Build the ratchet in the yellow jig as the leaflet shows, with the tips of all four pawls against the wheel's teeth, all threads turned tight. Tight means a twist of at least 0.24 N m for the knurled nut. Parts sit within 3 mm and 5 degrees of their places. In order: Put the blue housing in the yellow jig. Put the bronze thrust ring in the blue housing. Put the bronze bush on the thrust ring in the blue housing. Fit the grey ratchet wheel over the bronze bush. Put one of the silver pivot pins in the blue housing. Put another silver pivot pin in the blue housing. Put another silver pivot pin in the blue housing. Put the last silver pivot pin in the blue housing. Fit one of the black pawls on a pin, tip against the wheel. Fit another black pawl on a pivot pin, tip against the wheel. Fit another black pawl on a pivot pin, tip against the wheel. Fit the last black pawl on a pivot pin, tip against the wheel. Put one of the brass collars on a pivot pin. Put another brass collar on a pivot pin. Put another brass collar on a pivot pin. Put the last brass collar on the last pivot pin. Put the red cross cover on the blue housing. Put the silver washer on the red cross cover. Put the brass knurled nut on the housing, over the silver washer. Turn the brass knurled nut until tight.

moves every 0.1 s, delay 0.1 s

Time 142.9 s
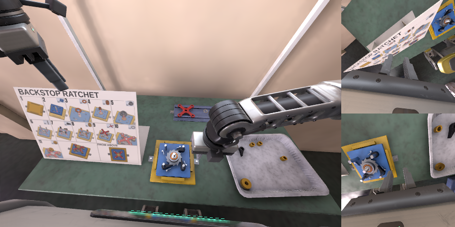C551 R535601285500600500600500495029e603535289 L432546310500600500564500423030e382508261 E504550

R552500518500509500500
R553500519500509499500
R553501519500509499500
R552505518500510500500e521496460
R550510518500510500503e515497467
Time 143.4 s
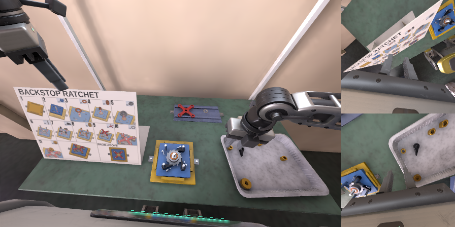C551 R563601295500600500598500478029e625532265 L432546310500600500564500423030e382508261 E504550

R543520515500509499500e508502479
R534529512500508499500
R521531508500506500500
R510527503500505500503
R503515501501503499503
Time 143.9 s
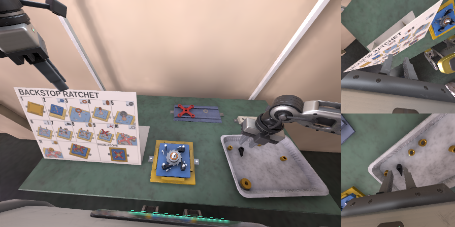C551 R582614302500600499593500464029e629534254 L432546310500600500564500423030e382508261 E504550

R500504500
R499500500500500500500
hold
hold
R499507500
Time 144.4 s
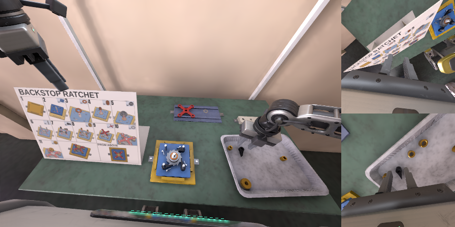C551 R582617302500600500592500462032e629535255 L432546310500600500564500423030e382508261 E504550

R499514499
R500516498
R500513499
R499508499
R500503500
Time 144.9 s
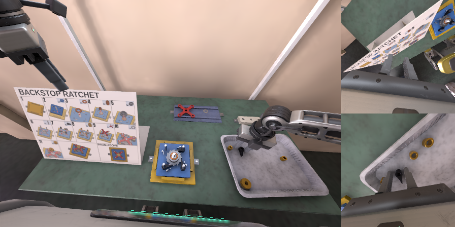C551 R582623302500600500592500462032e628537256 L432546310500600500564500423030e382508261 E504550

hold
hold
R500500500500500500469
hold
hold
hold
